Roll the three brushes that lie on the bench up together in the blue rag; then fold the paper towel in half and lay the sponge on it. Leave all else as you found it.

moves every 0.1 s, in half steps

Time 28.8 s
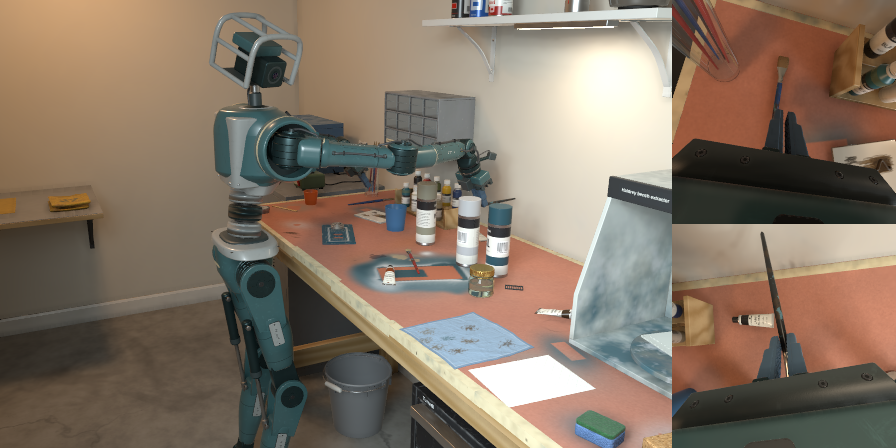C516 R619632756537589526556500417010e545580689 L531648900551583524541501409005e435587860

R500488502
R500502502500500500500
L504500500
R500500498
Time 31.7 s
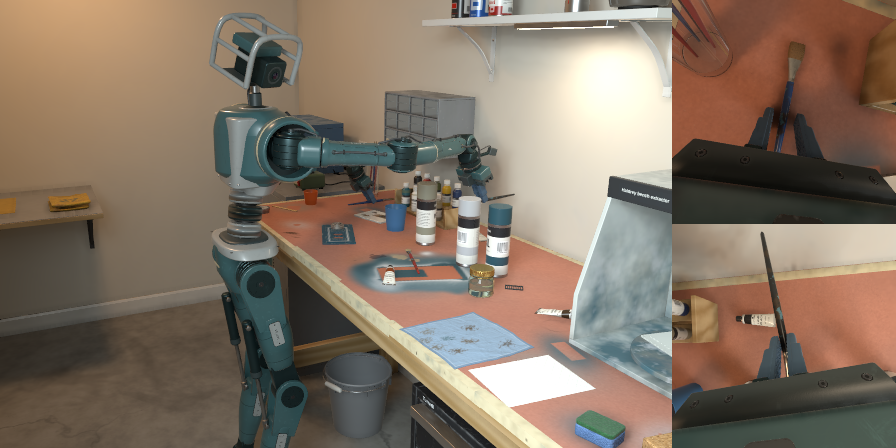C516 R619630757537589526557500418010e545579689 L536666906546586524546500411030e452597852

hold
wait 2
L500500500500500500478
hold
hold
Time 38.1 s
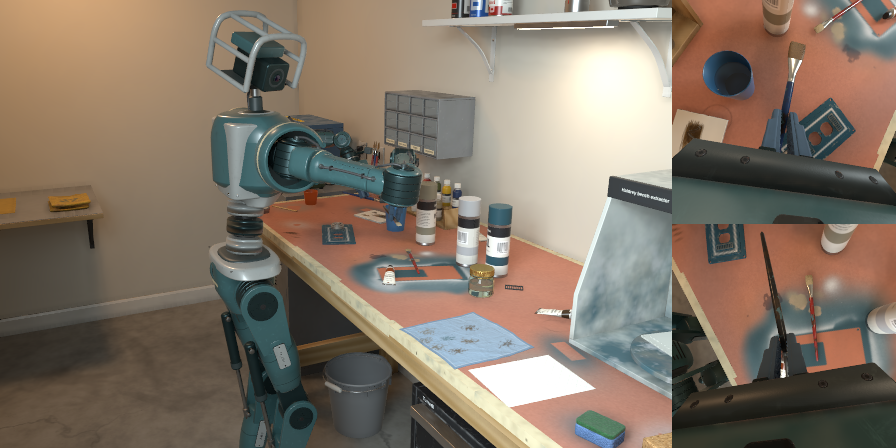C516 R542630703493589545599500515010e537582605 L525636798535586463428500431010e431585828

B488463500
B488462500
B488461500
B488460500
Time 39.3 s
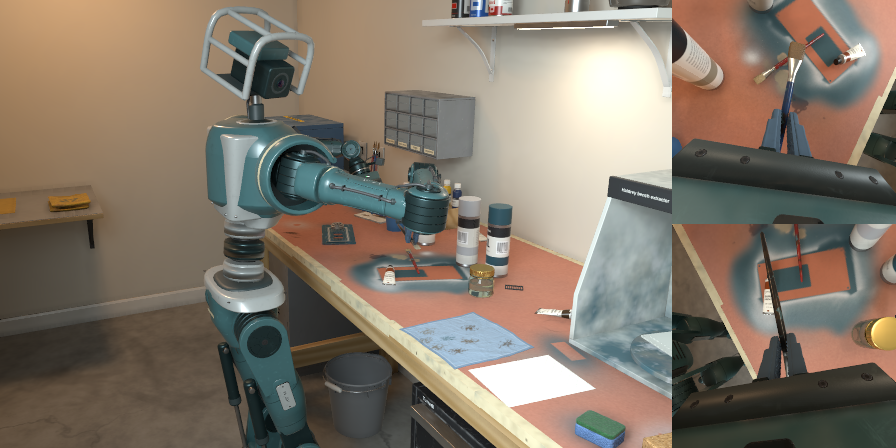C516 R549630650493589545599500515010e544582552 L532636745535586463428500431010e438585775

B487460501
B488460500
B488461500
B488462500
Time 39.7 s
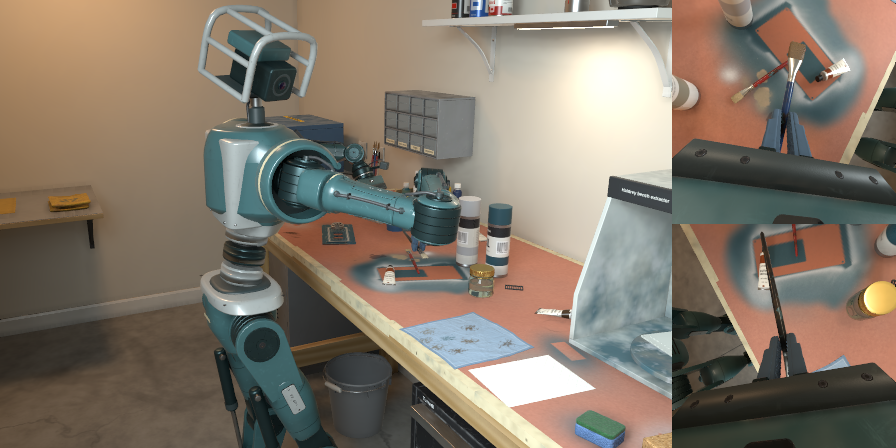C516 R551630633493589545599500515010e547582535 L534636728535586463428500431010e440585758

B488464500
B489465500
B490466500
B490467500
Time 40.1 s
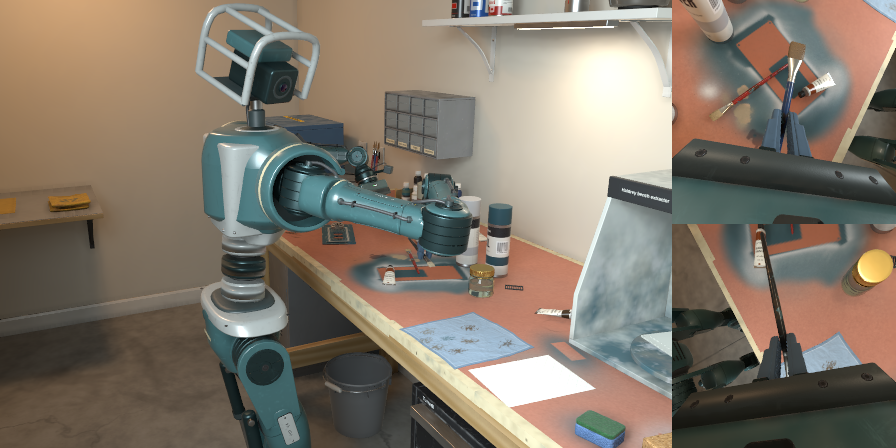C516 R553630617493589545599500515010e549582520 L536636712536586463428500431010e442585742

B491470500
B491472500
B492474500
B492475500
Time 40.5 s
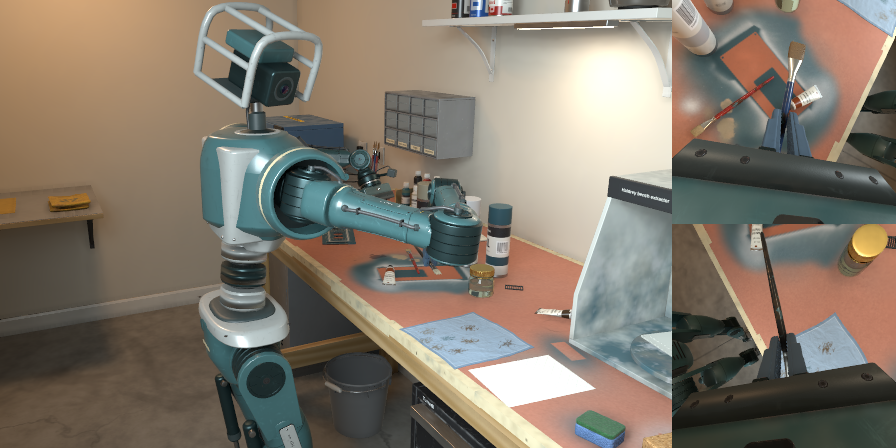C516 R555630605493589545599500515010e551582507 L538636700536586463428500431010e444585730

B493477500
B493479500
B494482500
B495485500
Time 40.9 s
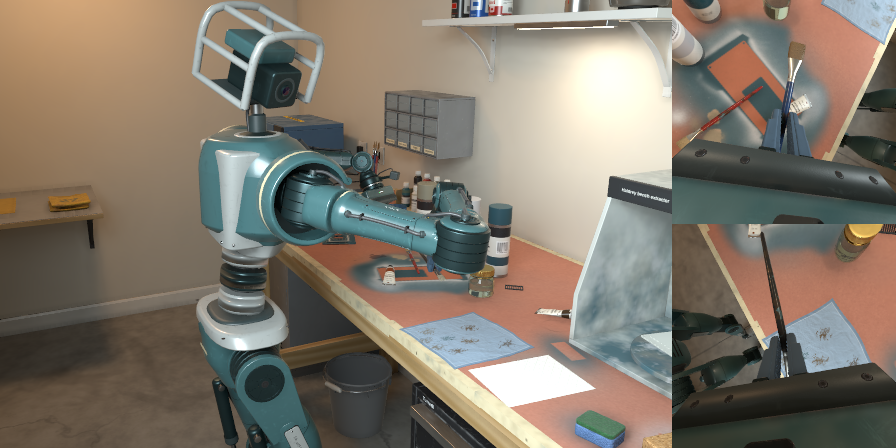C516 R556630596493589545599500515010e552582498 L539636692536586463428500431010e445585721

B496488500
B497490500
B498492500
B499494500
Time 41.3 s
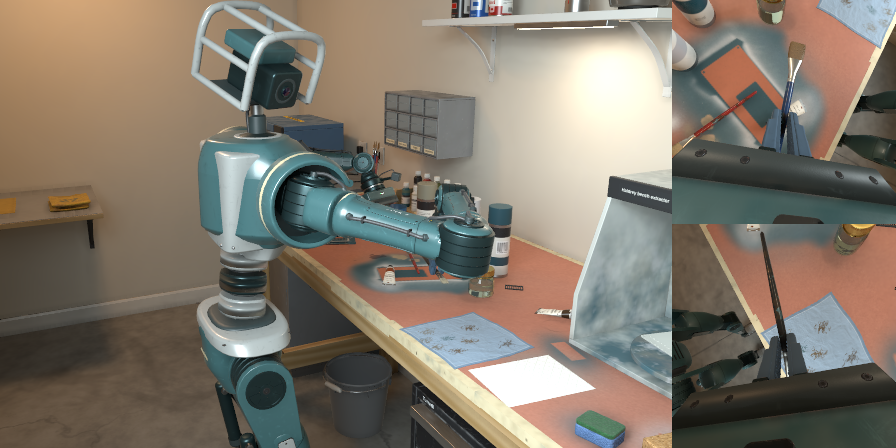C516 R556630592493589545599500515010e552582493 L540636687536586463428500431010e445585716

hold
B500498500
B500494500
B499488500
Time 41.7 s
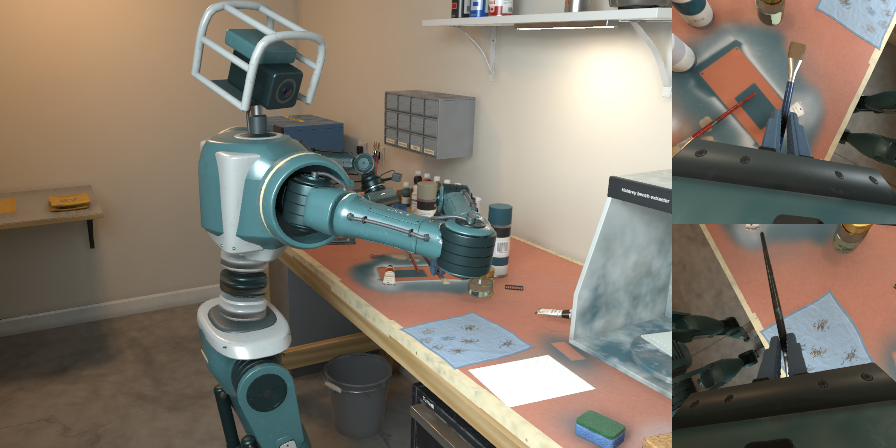C516 R557630591493589545599500515010e553582492 L540636686536586463428500431010e446585715

B499482501
B500477501
B500472501
B500468501
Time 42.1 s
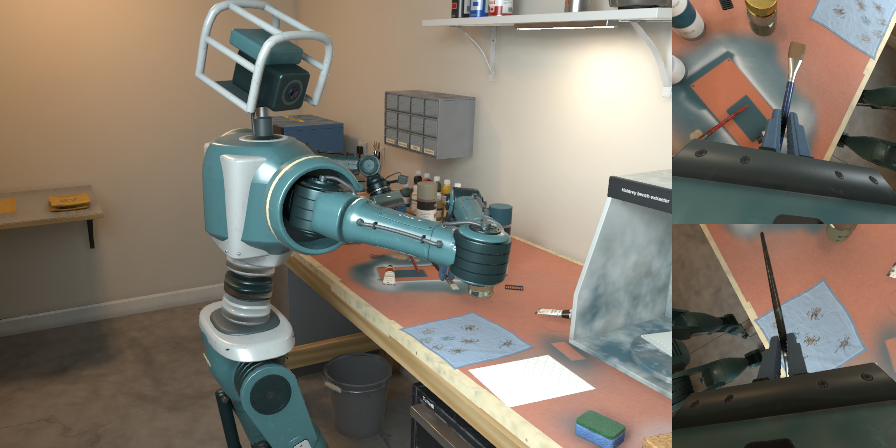C516 R561630582493589545599500515010e557582484 L544636677536586463428500431010e449585706

B500465501
B500463501
B500463502
B500463502
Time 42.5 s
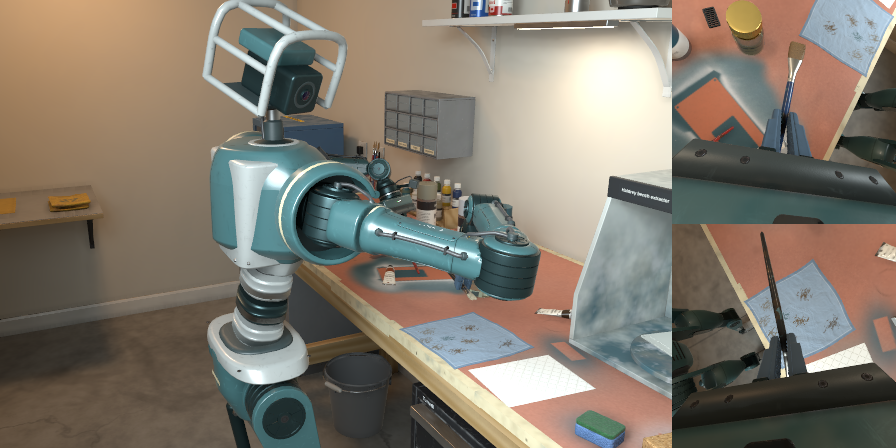C516 R568630568493589545599500516010e564582470 L550636663536586463428500430010e455585693

B500464501
B500467501
B500470501
B500474501
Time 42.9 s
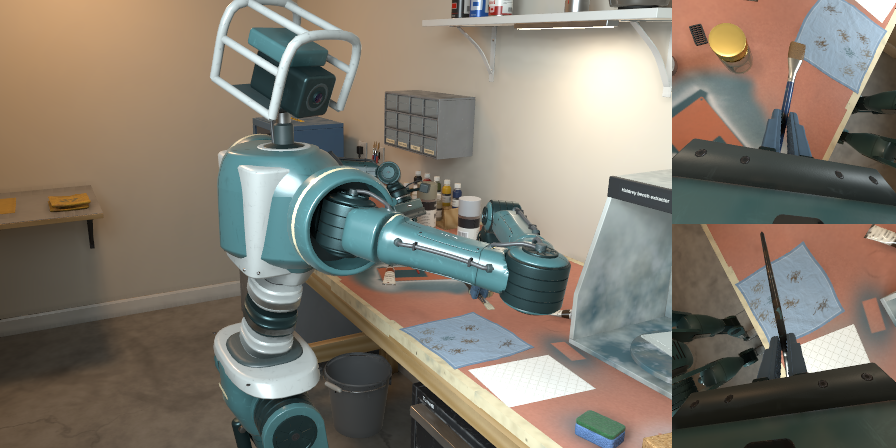C516 R573630556493589545599500516010e570582458 L556636651536586463428500430010e461585680

B500478501
B500484501
B500490500
hold
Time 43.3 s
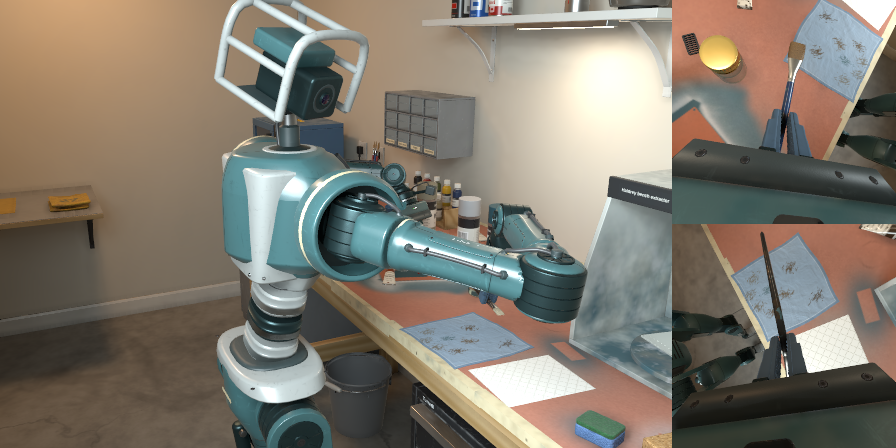C516 R576630551493589545599500516010e573582452 L558636646536586463428500430010e464585673

hold
hold
R493514515500494500500
R486532531500488500500
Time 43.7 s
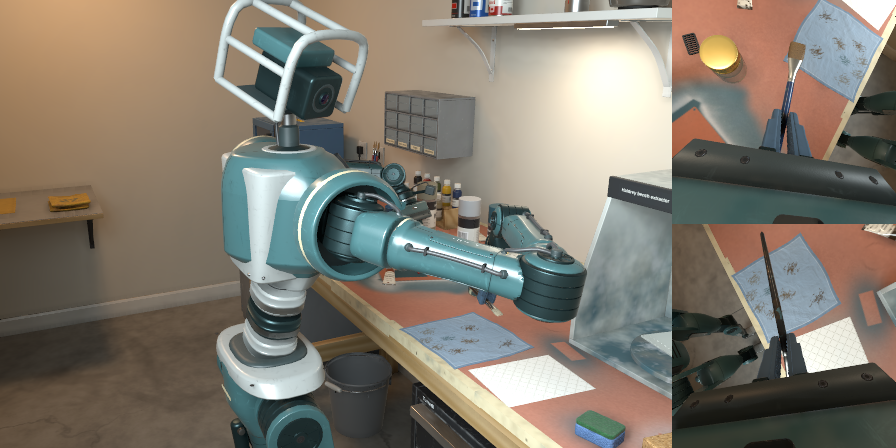C516 R575632553491589545598500519010e574583453 L558636646536586463428500430010e464585673

R477548548500482500500
R474556556500478500500
R470560558500476500500
R470560558500478500500
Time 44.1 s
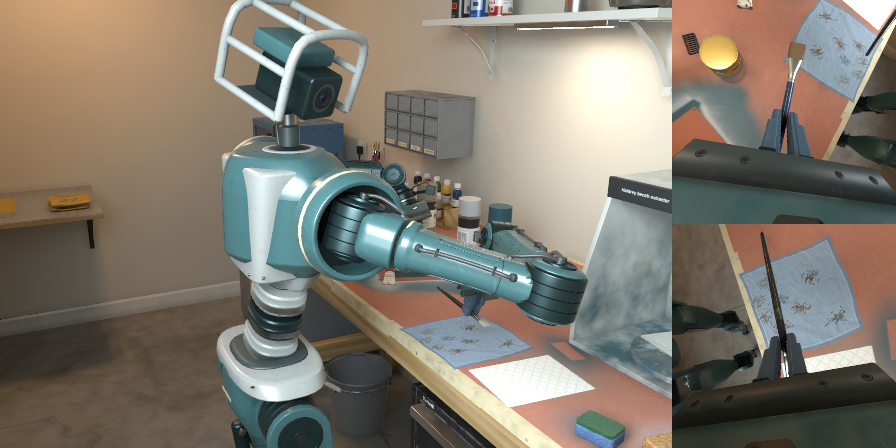C516 R569644564484589543594500534010e579589464 L558636646536586463428500430010e464585673

R475550550500480498500
R481540539500484500500
R490522523
R496508506500498500500
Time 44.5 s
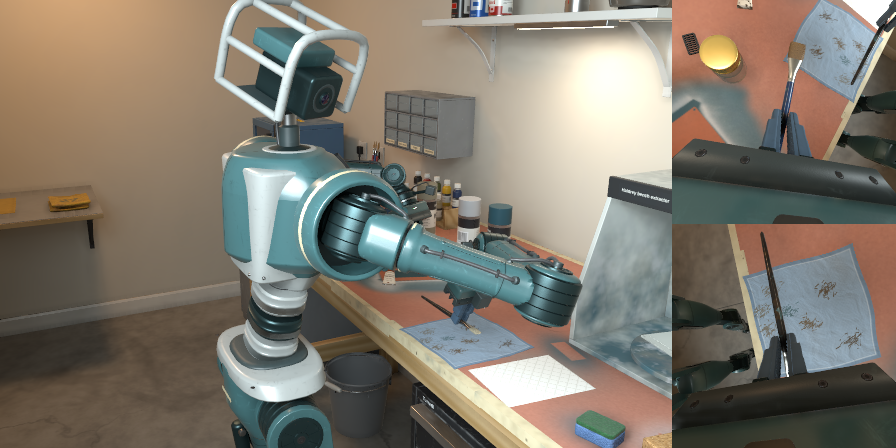C516 R566651571480589541590500543010e581595474 L558636646536586463428500430010e464585673

hold
R500498498
R500502500
R498522500
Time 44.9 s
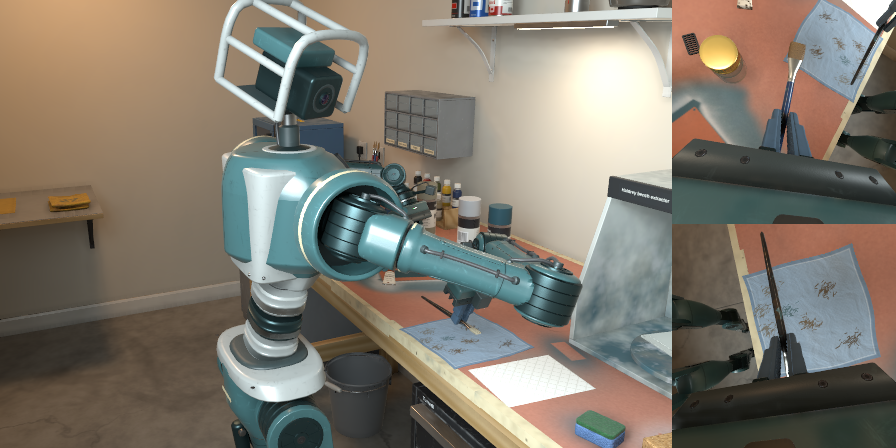C516 R566651571481589541590500543010e581595474 L558636646536586463428500430010e464585673

R494546502e496516506
R492566503e495524508
R492568505
R494554502
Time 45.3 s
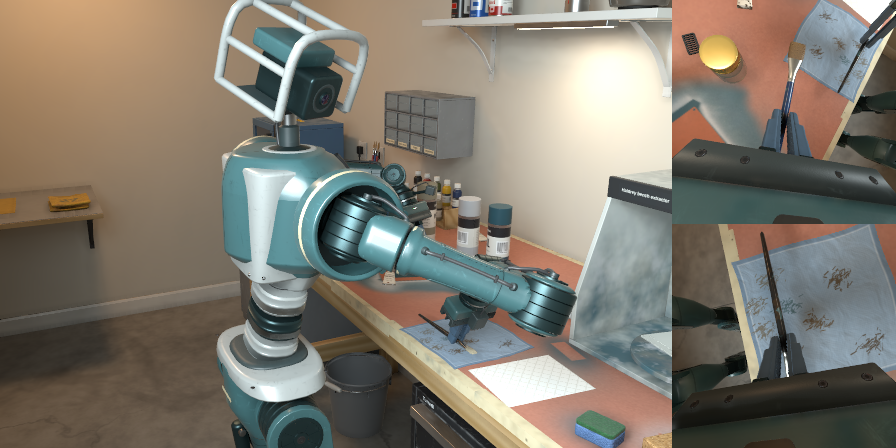C516 R564664572480589541590500543010e580599475 L558636646536586463428500430010e464585673

R498532500500500500507
R500514500
hold
R500500500
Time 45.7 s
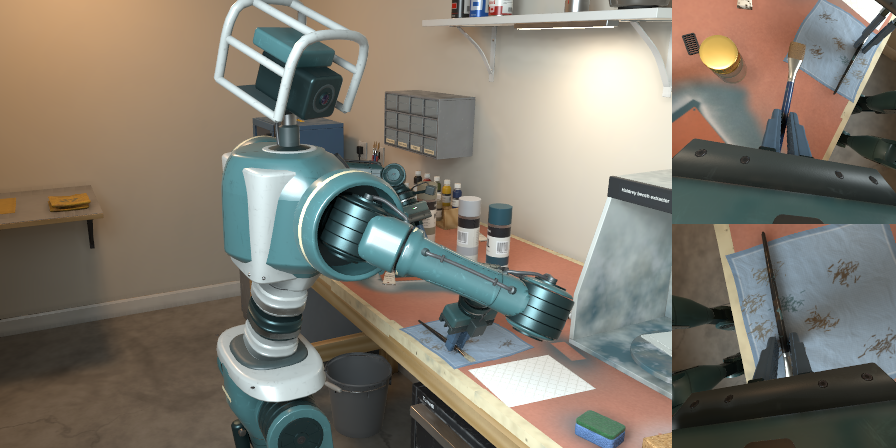C516 R564667572481589541590500543017e579602476 L558636646536586463428500430010e464585673

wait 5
R502500500
hold
hold
hold
R502478494498500498500 L502504476500504500500
R503458486492500495511 L507510449500508500500
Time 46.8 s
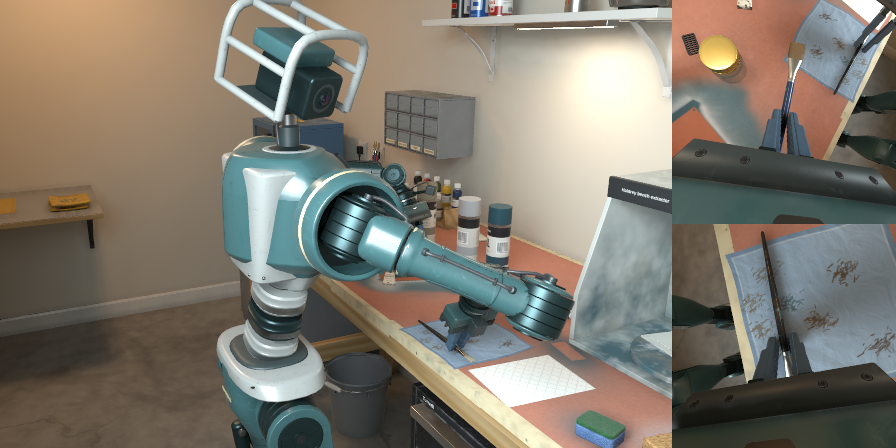C516 R564666572481589541590500543017e579601476 L558636645536586463428500431010e464585673

R508448465485500493500 L511516425500510500500
R512454445477500490500 L512520413500512500500
R517462427473500488500 L511522403500514500500
R518468417471500488500 L511522401500516500500
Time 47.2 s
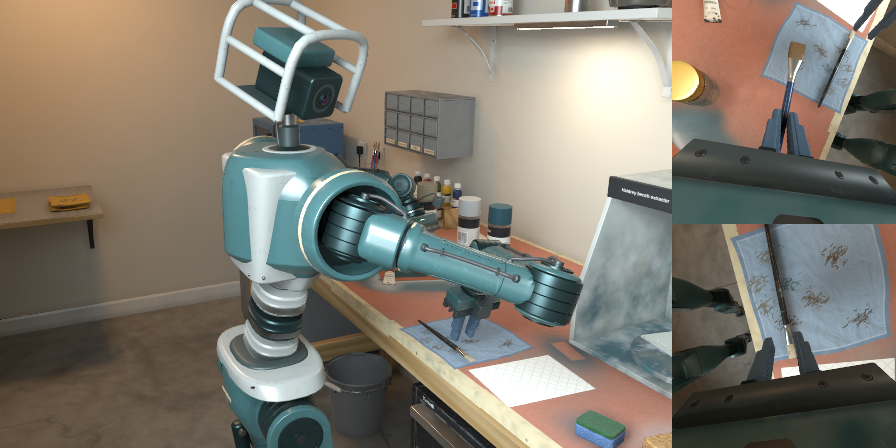C516 R567656561488595528590499543028e581593472 L561640627532586460422500437010e472588672

R520478412473500488500e498460464 L511520403500516500500e553512486
R520484414473500488500 L513520403500514500500
R517488425477500490500 L513520405500514500500
R514492441481500493500 L511520403500514500500
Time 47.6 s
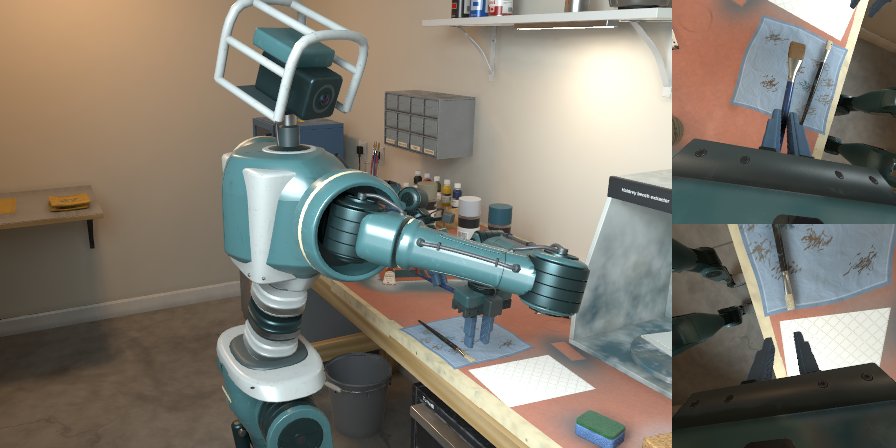C516 R571652544496599510590499543028e579586464 L563645607528586457416500446010e484592668

R508496465490500497500 L511520405500514500500
R503498488496500498500 L512520407498514500500
R500500500 L511518421498512500500
L508514437500510500500e542508473
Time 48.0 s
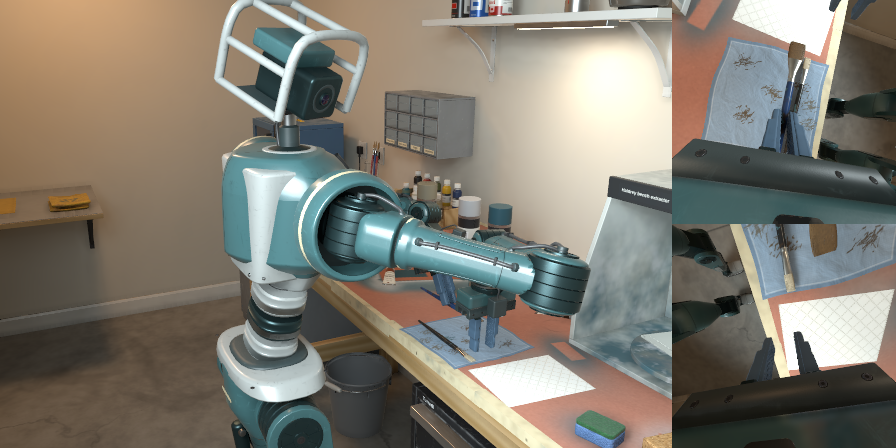C516 R572651540498600505590500543028e579585462 L566649588523586454411500455010e496596661

L504506466
hold
L500500500
hold
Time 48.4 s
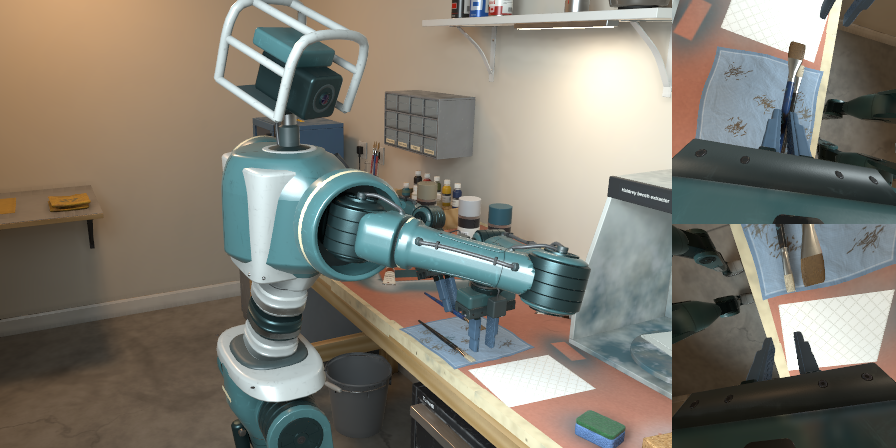C516 R572651540498600505590500543028e579585463 L566650583522586454410500457010e499596659

L502504500
L504522500
L508546499
L510564499
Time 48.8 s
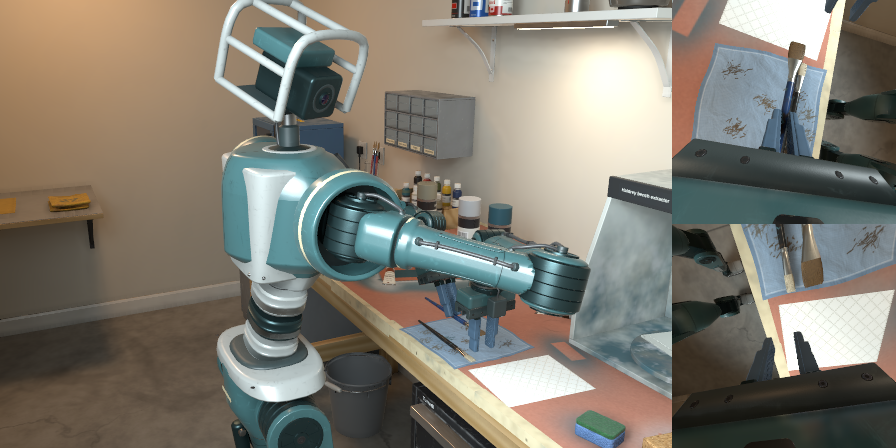C516 R572651540498600505590500543028e579585463 L567654583522586454410500457010e499599658

L512568499
L508554499
L504532500500500498507
L500514500
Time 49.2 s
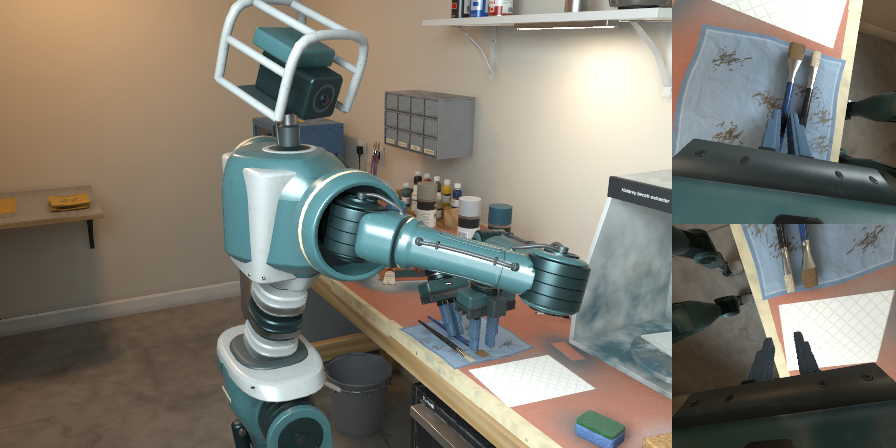C516 R572651540498600505590500543028e579585463 L569665583522586454410500457015e500604655

hold
hold
hold
hold
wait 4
